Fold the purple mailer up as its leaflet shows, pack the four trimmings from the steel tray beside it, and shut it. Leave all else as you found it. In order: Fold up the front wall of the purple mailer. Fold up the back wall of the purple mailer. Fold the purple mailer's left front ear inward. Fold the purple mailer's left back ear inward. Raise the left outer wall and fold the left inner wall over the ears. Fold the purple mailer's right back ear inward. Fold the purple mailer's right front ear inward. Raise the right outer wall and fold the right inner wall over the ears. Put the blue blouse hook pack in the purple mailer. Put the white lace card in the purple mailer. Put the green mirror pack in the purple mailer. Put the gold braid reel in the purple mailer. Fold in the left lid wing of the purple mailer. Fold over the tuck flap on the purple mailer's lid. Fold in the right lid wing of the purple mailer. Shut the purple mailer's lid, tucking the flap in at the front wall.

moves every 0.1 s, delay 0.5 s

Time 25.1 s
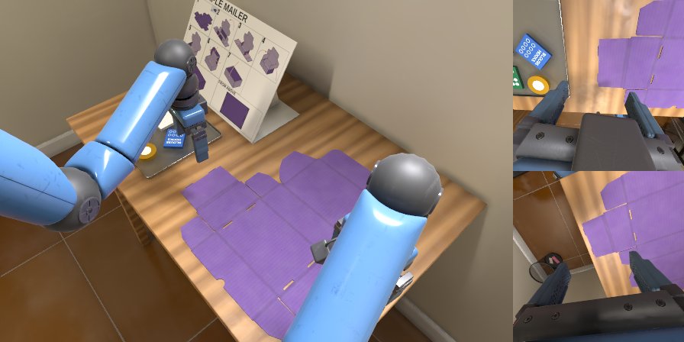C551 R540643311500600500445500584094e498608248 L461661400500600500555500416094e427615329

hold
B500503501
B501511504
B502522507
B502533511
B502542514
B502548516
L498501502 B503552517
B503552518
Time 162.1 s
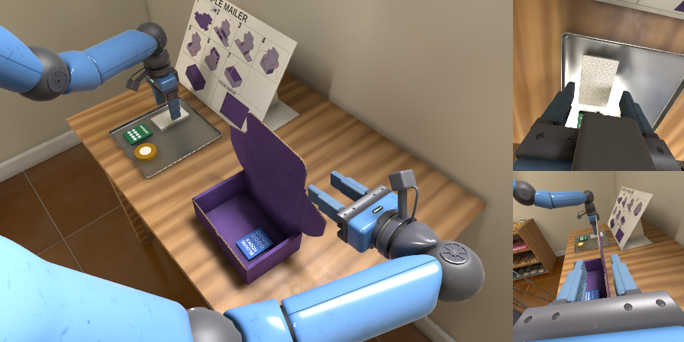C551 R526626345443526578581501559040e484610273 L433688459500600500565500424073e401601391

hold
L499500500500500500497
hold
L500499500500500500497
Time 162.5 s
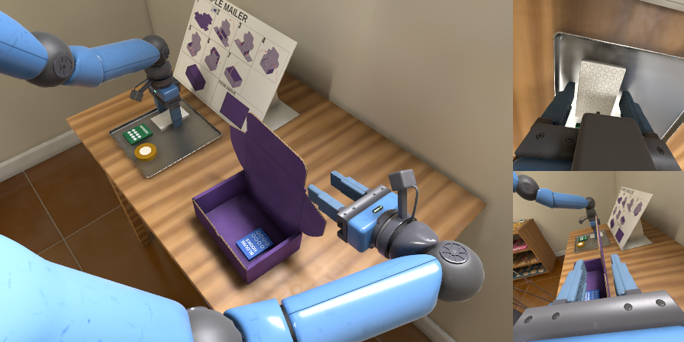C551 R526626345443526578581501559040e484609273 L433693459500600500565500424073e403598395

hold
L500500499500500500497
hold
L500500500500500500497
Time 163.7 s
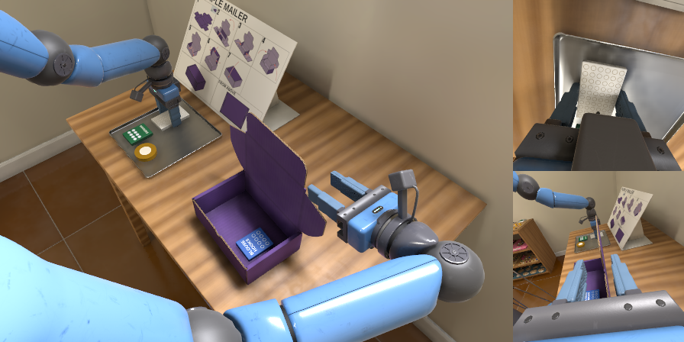C551 R526626345443526578581501559040e484610273 L433693459500600500565500424059e403598394

L522479453500502500500
L524484446499503500500
L525487444499503500500
L526490443500503500500
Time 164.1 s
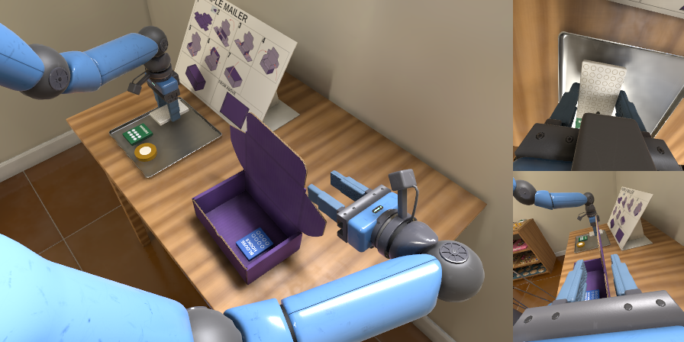C551 R526626345443526578581501559040e484609273 L435683456500600500565500424059e400605385

L527493443
L527494444499502500500
L528495444499502500500
L530497445499502500500
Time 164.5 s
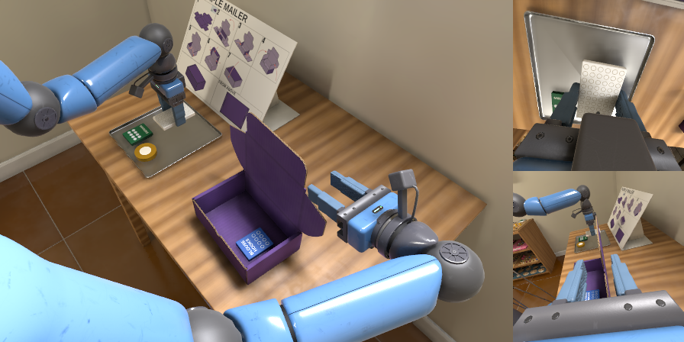C551 R526626345443526578581501559040e484609273 L444674435500600500563500422059e397612368

L532498446
L534499446
L536500448
L537502452499501500500
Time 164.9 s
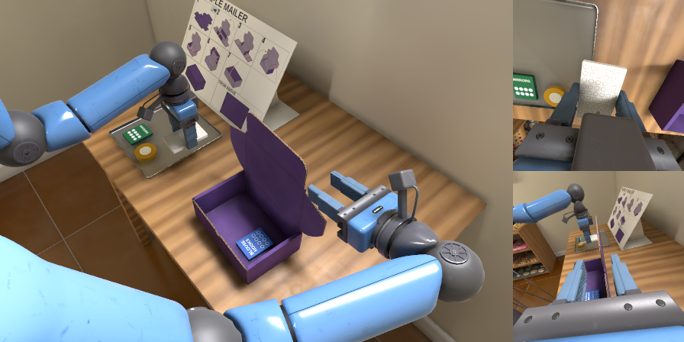C551 R526626345443526578581501559040e484609273 L457671407500600501560501420059e395615357

L536502458
L529502468
L520502479500500499500
L510501489
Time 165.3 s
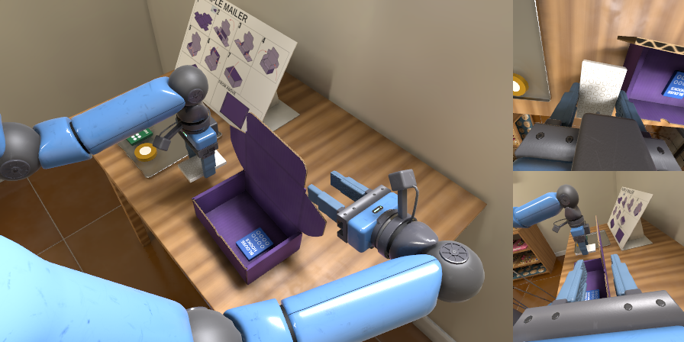C551 R526626345443526578581501559040e484609273 L470670387500600500559501419059e399615352

hold
hold
hold
hold
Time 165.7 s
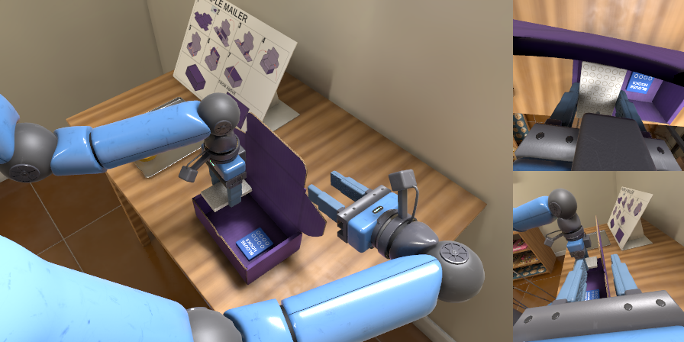C551 R526627345443526578581501559040e484610273 L485671369500600500559501419059e407613350

hold
L500509500
L500520500
L500525500
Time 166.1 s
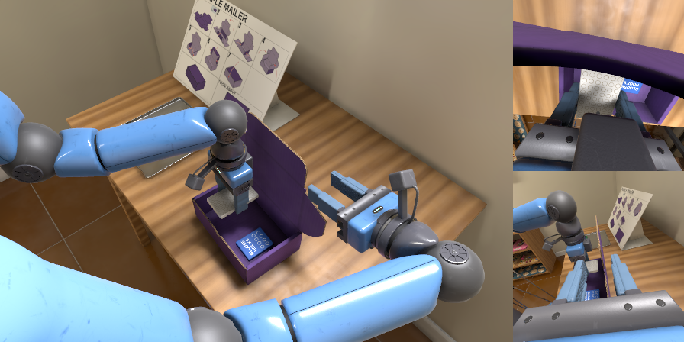C551 R526626345443526578581501559040e484609273 L485671369500600500558500419059e407613350

L500526500
L500527500
L500527500
L500524500
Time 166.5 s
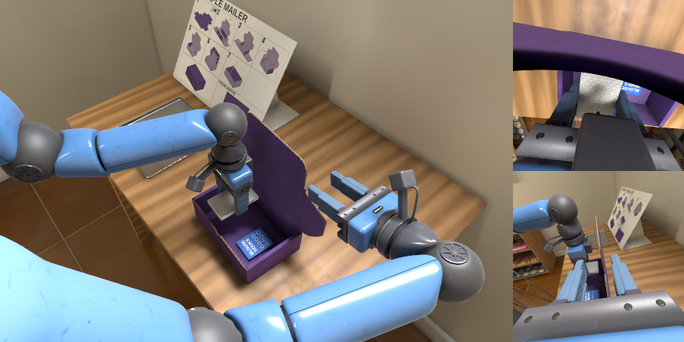C551 R526626345443526578581501559040e484610273 L485677369500600500558500419059e408613350

L500519499500500500507
L499511499
L500503500
hold
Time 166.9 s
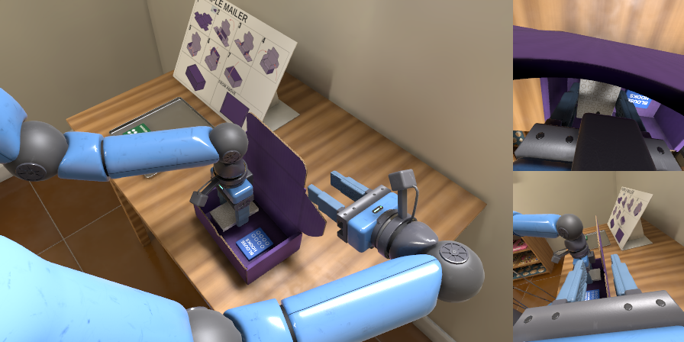C551 R526626345443526578581501559040e484610273 L485689369500600500558500419059e410612351

L500496500
L500485500
L499472500
L498459502
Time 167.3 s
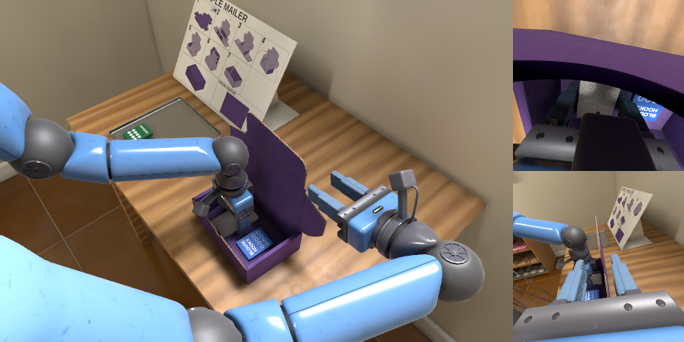C551 R526626345443526578581501559040e484610273 L485694369500600500558500419066e411611351

L496453505500500500503
L489463514
L480478525
L469489538
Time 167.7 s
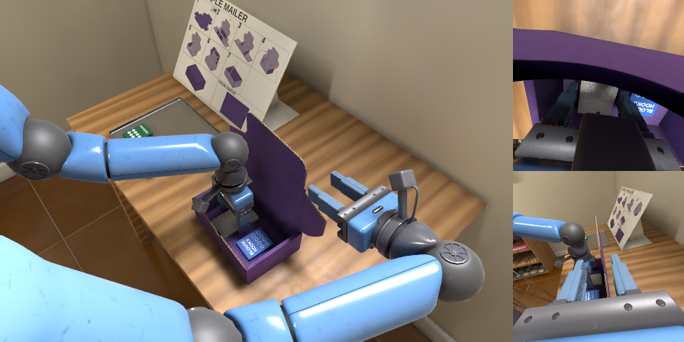C551 R526626345443526578581501559040e484609273 L485687369500600500558500419066e409612351

L460495547
L456499551
L455501551500499500500
L453503550
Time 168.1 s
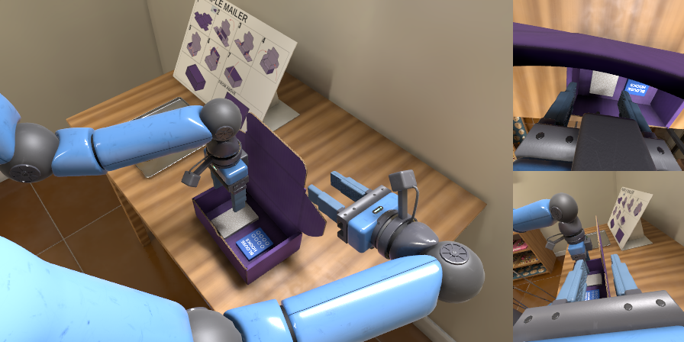C551 R526626345443525578581501559040e484609273 L480671375500600500558500419069e404614351

L453505549501499501500
L453508548501498501500
L452511547501498501500
L451513546501497501500
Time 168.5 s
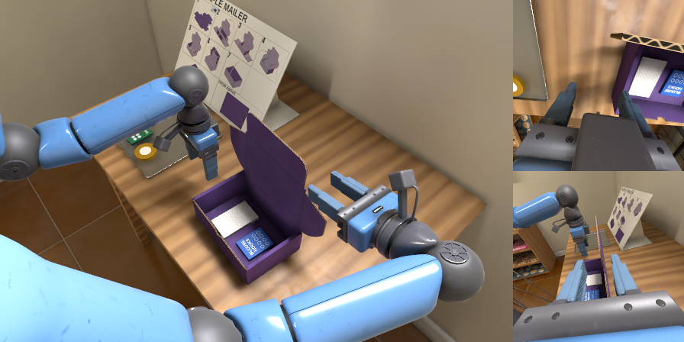C551 R526626345443526578581501559040e484609273 L462670397501600499559499419069e394616354

L451515545500497500500
L452517543500497500500
L455518539501497501500
L465515530501498501500
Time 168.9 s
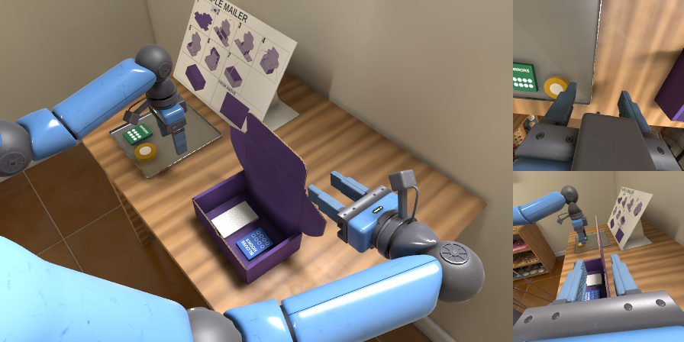C551 R526626345443526578581501559040e484609273 L441673418500600500561499421069e390616357

L476510520
L488505509
L497501503
hold
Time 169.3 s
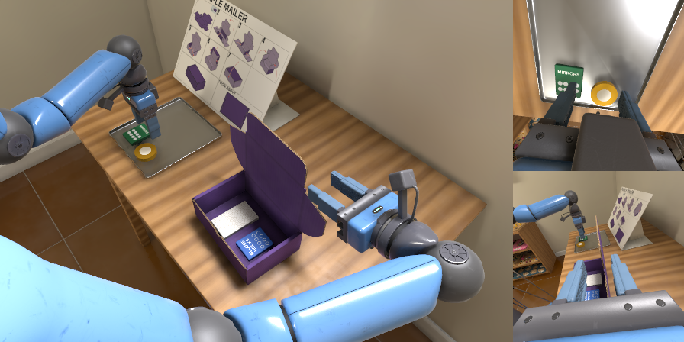C551 R526626345443526578581501559040e484610273 L420680436501600499564499424069e388615364

hold
L497510498500500500497
L494519496500501500496
L495522497
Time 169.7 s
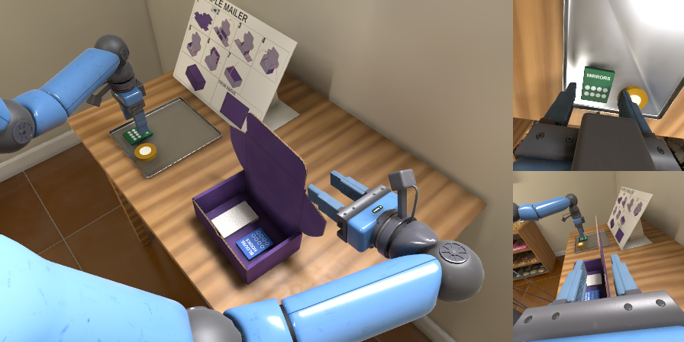C551 R526626345443526578581501559040e484610273 L413683442500600499565499424069e387614367

L498520499
L500512500
L501503500501500500497
hold
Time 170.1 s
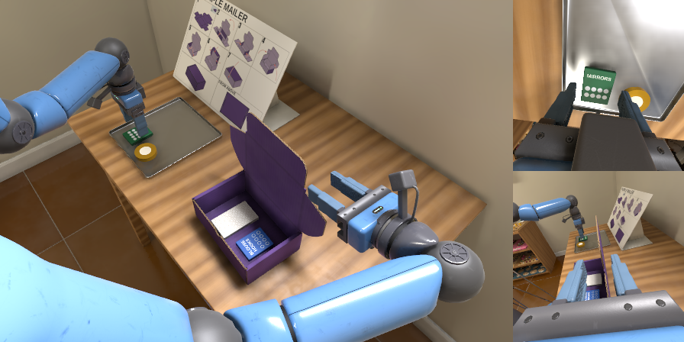C551 R526626345443526578581501559040e484610273 L412688441500600499564500424069e387614367

L500500499500500500497
hold
L500500500500500500497
hold
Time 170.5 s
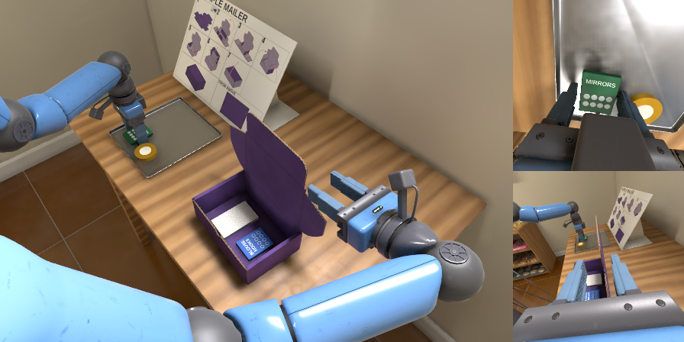C551 R526626345443526578581501559040e484609273 L412693441500600500564500423062e387614368

L500499500500500500497
hold
L499498500
L500488499
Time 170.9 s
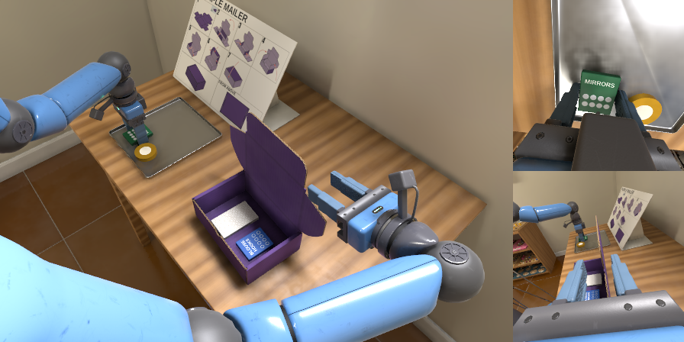C551 R526626345443526578581501559040e484609273 L412693441500600500564500423056e387614368

L502477497
L509471492
L517470484500501500500
L530474474
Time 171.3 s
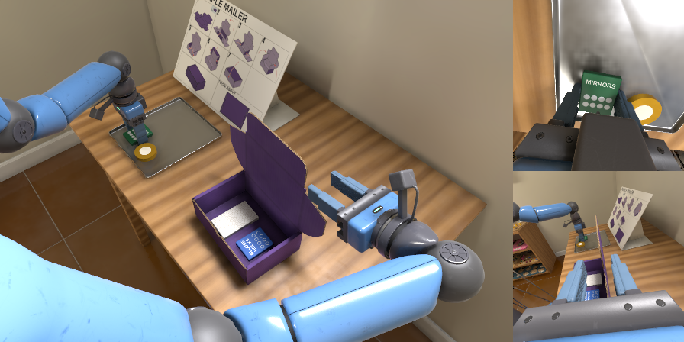C551 R526626345443526578581501559040e484610273 L412693441500600500564500423054e387614367

L541479465499502500500
L547483461499503500500
L549487459
L549491458500502500500
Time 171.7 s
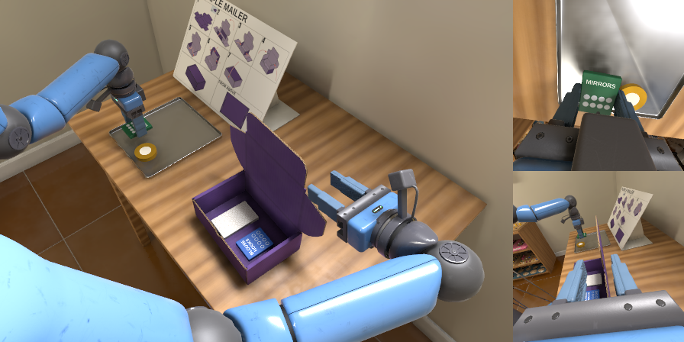C551 R526626345443526578581501559040e484609273 L418680436500600501564500423054e386615363

L548493458
L548494457499502499500
L548495457499502499500
L546497455
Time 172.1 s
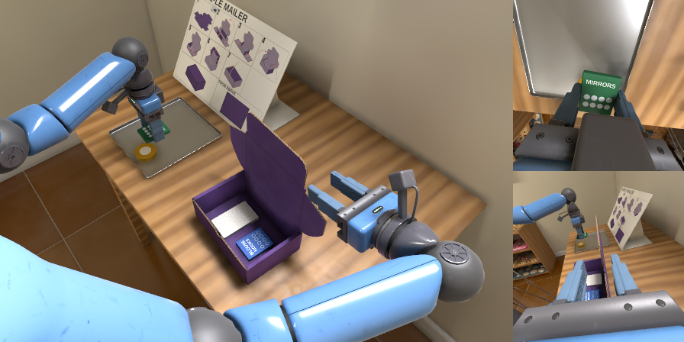C551 R526626345443526578581501559040e484609273 L436673420500600500562500421054e388616356

L545499453
L543500451
L542500450
L542500450
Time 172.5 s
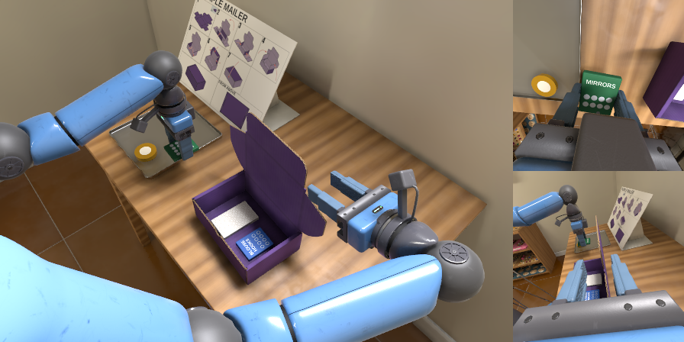C551 R526626345443526578581501559040e484609273 L457670401500600500559501419054e393616354

L541501450499501499500
L538501451
L535501454
L526502464500500500500
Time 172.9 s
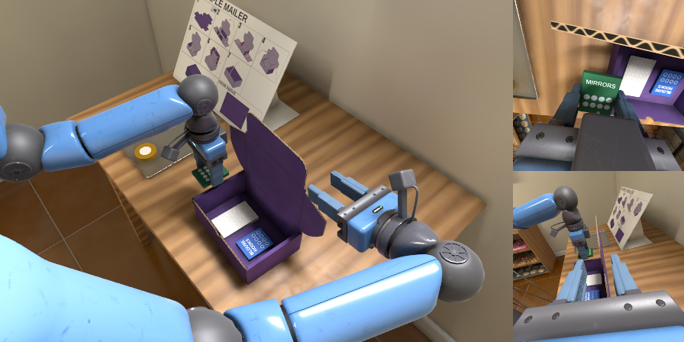C551 R526626345443526578581501559040e484610273 L478670377499600500559501419054e401614352

L517502476
L509500488
hold
L499500500
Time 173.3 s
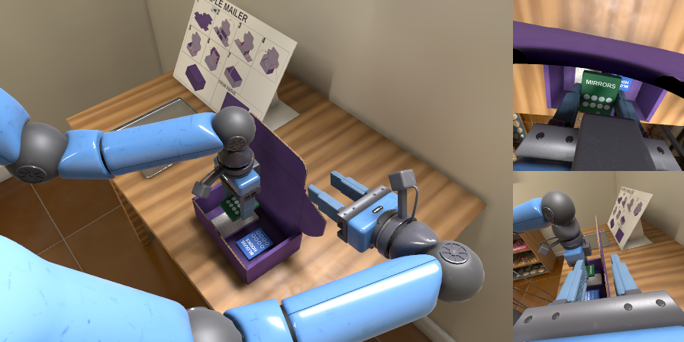C551 R526626345443526578581501559040e484610273 L493671359500600500558500419054e413611348

hold
hold
hold
L500512500
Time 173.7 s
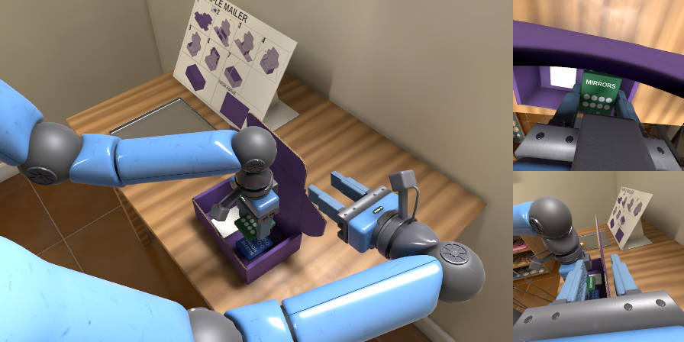C551 R526626345443526578581501559040e484610273 L497671352500600500558500419054e418609346

L500524500
L500530500
L500531500
L500529500
L500524500500500499507
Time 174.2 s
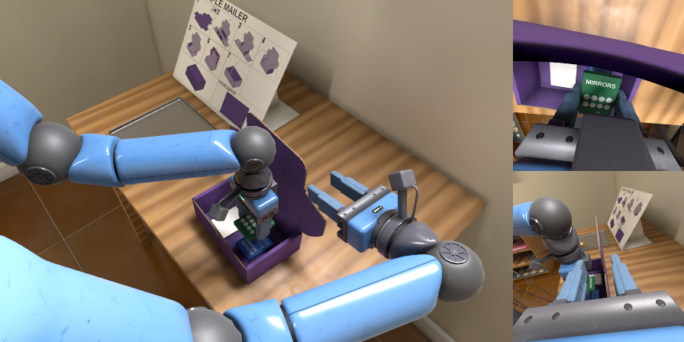C551 R526626345443526578581501559040e484609273 L497673352500600500558500419054e418609346

L500513500
L500503500
hold
hold
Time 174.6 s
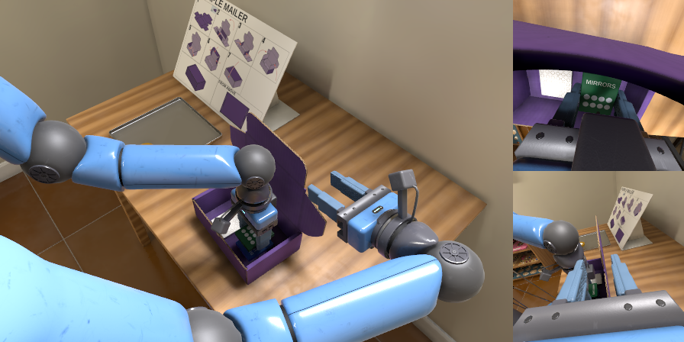C551 R526626345443526578581501559040e484610273 L497687352500600500558500419054e421607346

hold
L500498500
L500486500
L499471500
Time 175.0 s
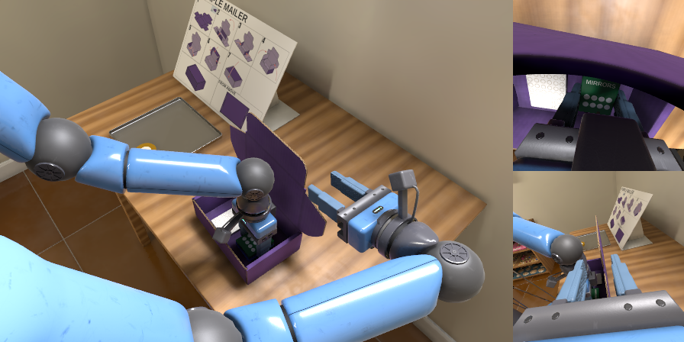C551 R526626345443526578581501559040e484609273 L497691352500600500558500419061e421607347

L497461502
L495458507500500501513
L486469519
L476485532
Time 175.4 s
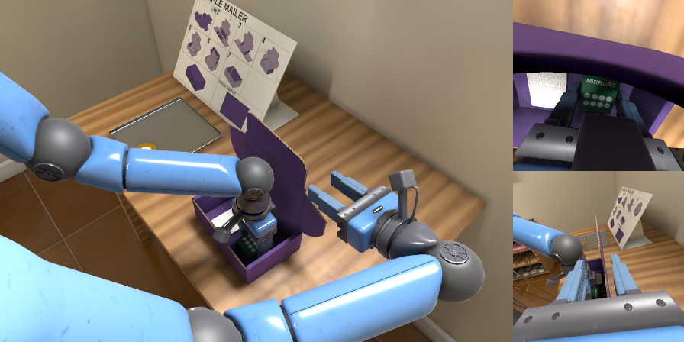C551 R526626345443526578581501559040e484610273 L498688352500600500558500419061e420607346

L466494545500500500500
L460497552
L458498553
L457499553
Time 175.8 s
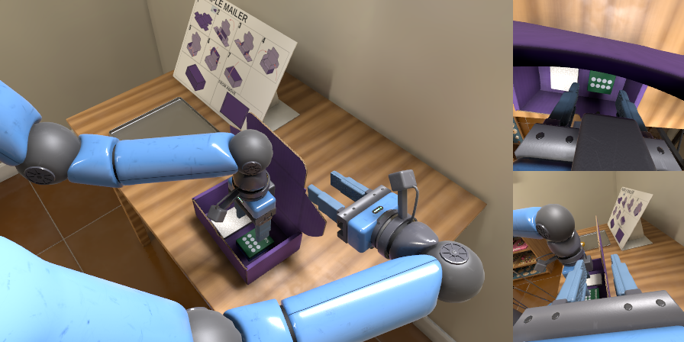C551 R526626345443526578581501559040e484609273 L494672356500600500558500419071e415610347

L456500552
L455502550
L452506548
L449510545
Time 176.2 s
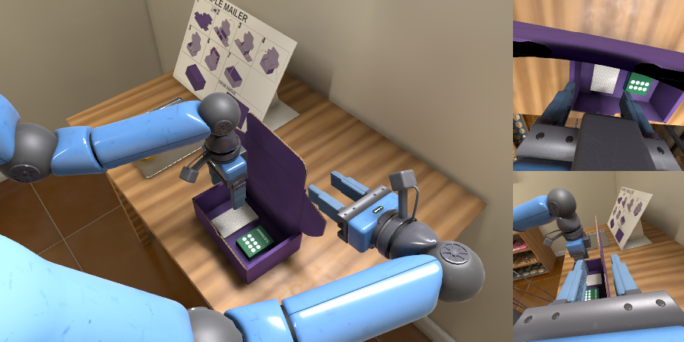C551 R526626345443526578581501559040e484609273 L478670378501600500558499419074e402614352

L447514540
L446517537
L446520533
L449520529
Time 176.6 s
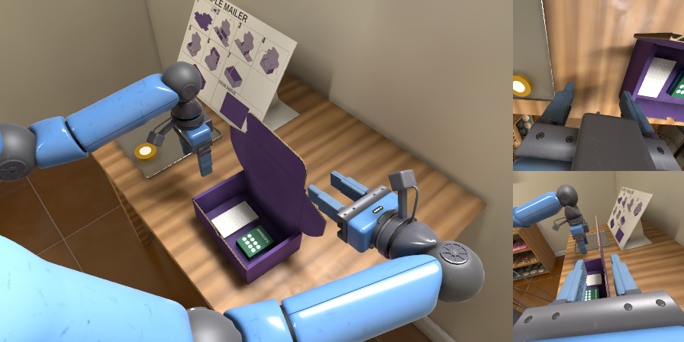C551 R526626345443526578581501559040e484609273 L458671400501600499558499419074e393616354

L460517522
L473512514
L487506507
hold
